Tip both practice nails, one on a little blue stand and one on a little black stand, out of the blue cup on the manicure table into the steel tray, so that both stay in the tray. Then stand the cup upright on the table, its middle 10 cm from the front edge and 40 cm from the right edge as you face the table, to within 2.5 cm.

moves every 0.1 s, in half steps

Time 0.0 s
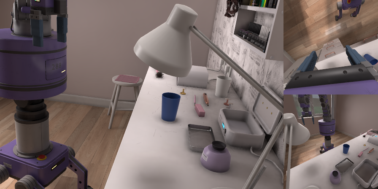C520 R437541451500600500536500593094e418441493

R500496503
R498498504 B504502500
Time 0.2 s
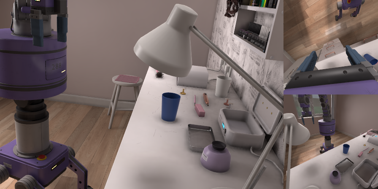C520 R437541451500600501536499593094e418441493

B515508500
B530516500
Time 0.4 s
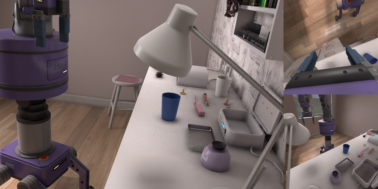C520 R441541451500600501536499593094e421441493

B541523500
B547526500
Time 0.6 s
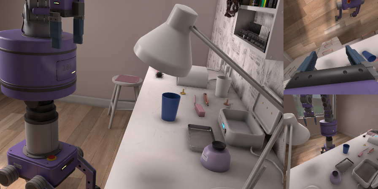C520 R452541453500600501536499593094e430441495

B546525500
B540521500
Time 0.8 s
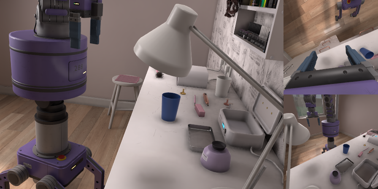C520 R464541456499600500536500593094e442441497

B527514500
B513506500
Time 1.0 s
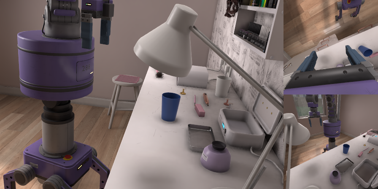C520 R470541456499600500536500593094e449441497

hold
hold
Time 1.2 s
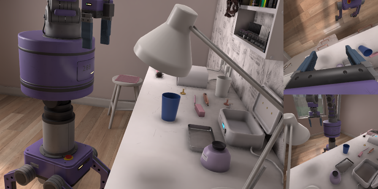C520 R469540456500600500536500593094e450441497

hold
hold
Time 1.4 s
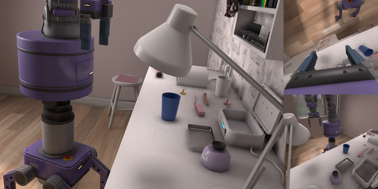C520 R469541455500600501536499593094e449441497

hold
R508504509500496497500 B500500500
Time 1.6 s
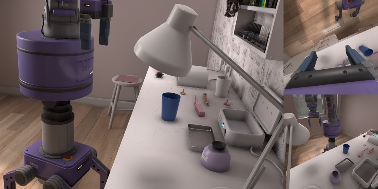C520 R469541455500600501536499593094e449441497

R519512515500490494500
R534526524502482490500
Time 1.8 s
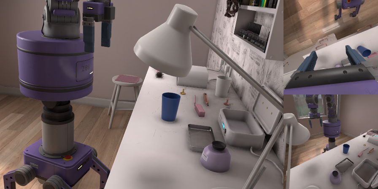C520 R472543457503600502531498595094e450442497

R549538529504474486500
R560544535504470483500
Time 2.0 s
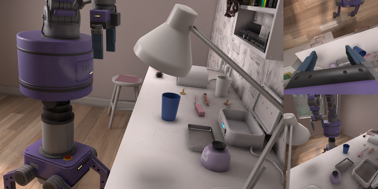C520 R478548460508600504521494598094e450444495

R564546540505470482500
R565546541504468480500
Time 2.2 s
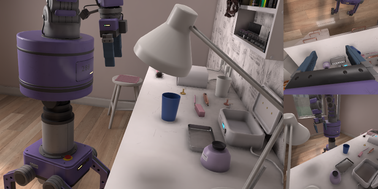C520 R485554464514599507509491599094e452448494

R567548543503468482500
R567546543503468482500
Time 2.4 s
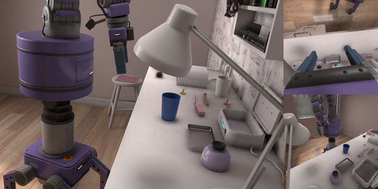C520 R492559468519598510496490599094e453452492

R567546543504468480500
R565548544505468482500
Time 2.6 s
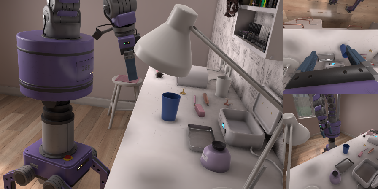C520 R499565473524596515484488598094e455457489

R564546543505470482500
R562544541504468480500
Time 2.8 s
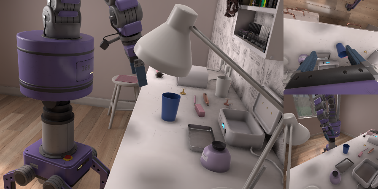C520 R506570477528594520472488595094e458463487

R558546539504468480500
R556546536504468480500
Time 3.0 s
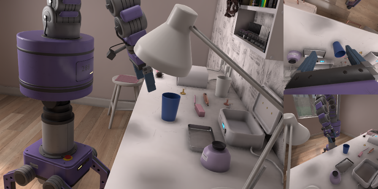C520 R512576481531591526459488591094e461469485

R554542535504468480500
R547540533503470482500
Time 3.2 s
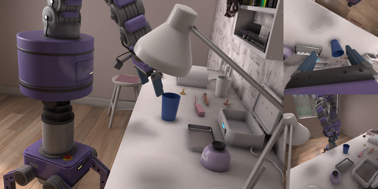C520 R518580485534589531448490585094e463476484

R542542533504470483500
R536540529505468482500
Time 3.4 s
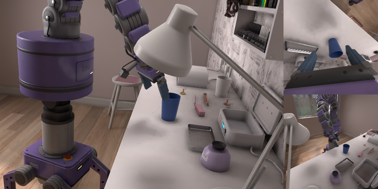C520 R523585488535586537438492578094e467483484

R529540525504468480500
R521538521503470482500
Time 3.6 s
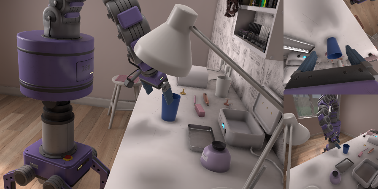C520 R526589490537582543429495570094e470490484

R514532517502472485500
R508524512502480487500
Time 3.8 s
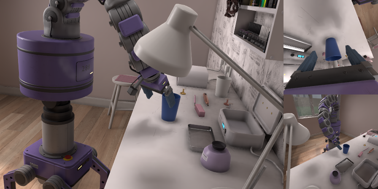C520 R527593492537580548422498563094e474496484

R504512507501488492500
R500504506500494497500
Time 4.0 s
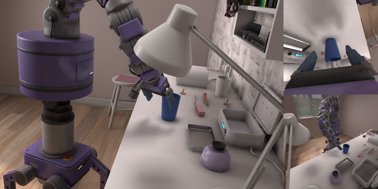C520 R527594492537579549420500560094e475498484

hold
R498496501500500500500
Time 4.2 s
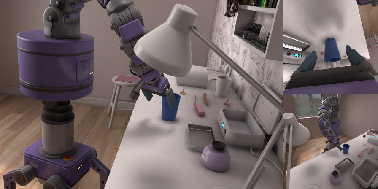C520 R528595492537579549420500560094e475499485

hold
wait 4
R498496504
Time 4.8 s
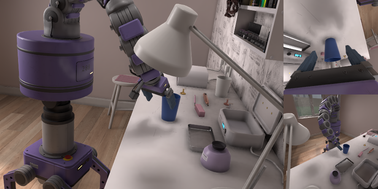C520 R528594492537579549420500560094e475499484

hold
hold
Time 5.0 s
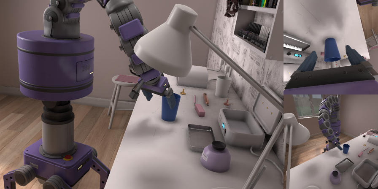C520 R527594492537579549420500560094e475498485

R498496501
hold
R500498503502500499500
R506508510505500496500
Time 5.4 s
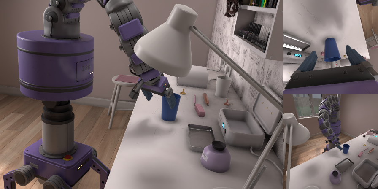C520 R527594492537578550420500560094e475499484

R514518519509500492500
R522528531516500488500
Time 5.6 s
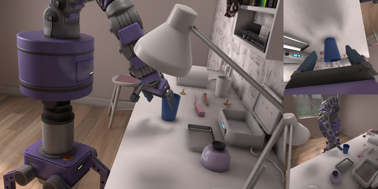C520 R529596494539576553420500560094e476502485

R529532539522500483500e526566493
R532534546525500480500e529576493
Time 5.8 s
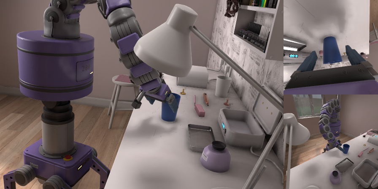C520 R532600498543569558420500559094e479509485

R534528545525500480500
R531524545521500482500
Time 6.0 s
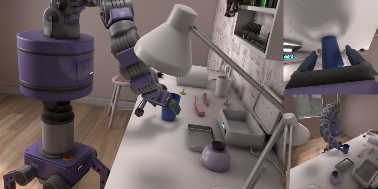C520 R536604503547560565419499559094e482517485

R526518539515500487487
R518510530509500492500
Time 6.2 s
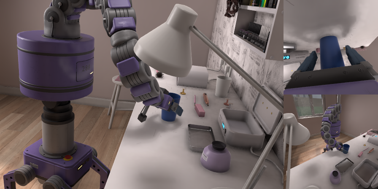C520 R539606506550553568419500559089e484523486

R511506519
R504502510
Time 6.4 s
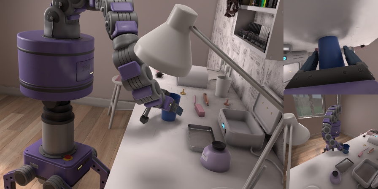C520 R540607509551551569419500559081e486525487

hold
hold
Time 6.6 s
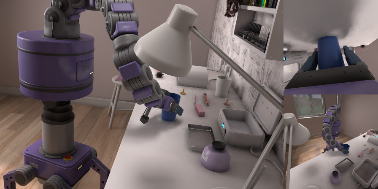C520 R541607509551552569419500559081e486525487

R500496500500500500460
R498496501500500500460
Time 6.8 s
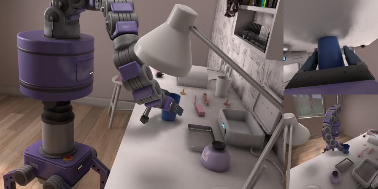C520 R541607509551551569419500559077e486525487

R498498501500500500460
R498498501500500500490
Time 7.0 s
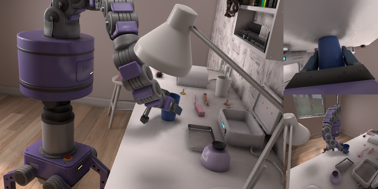C520 R541607509551551569419500559070e486525487

R498498501500500500490
R498498501500500500490
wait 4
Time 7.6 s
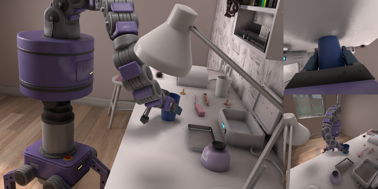C520 R541607509551551569419500559070e486525487

R498482501
R498464501
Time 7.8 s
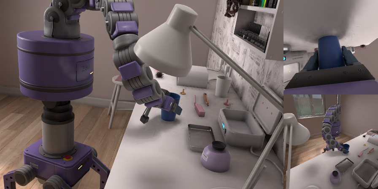C520 R541606509551551569419500559070e485524487

R498446501
R500440500500500500500
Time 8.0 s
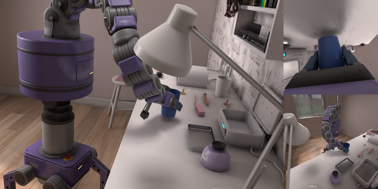C520 R540601509551552569420500560070e484519486

R501446502
R498464504
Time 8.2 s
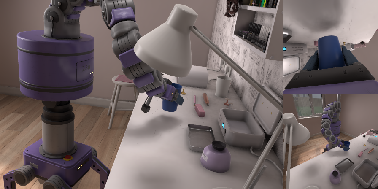C520 R541595509551552569420500560070e482514486

R498480501
R498492501
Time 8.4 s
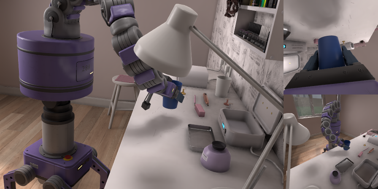C520 R541593509551552569420500559070e481513486

hold
hold
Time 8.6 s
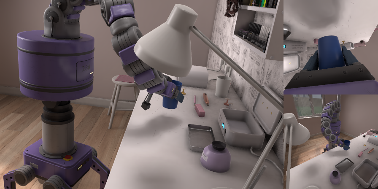C520 R540594509551551569420500559070e481513486

R502496490494500502500
R507496475488500505500
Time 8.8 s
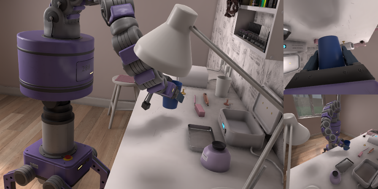C520 R541593508551553568420500559070e482512486

R513496454478500508500
R517498437469498513500
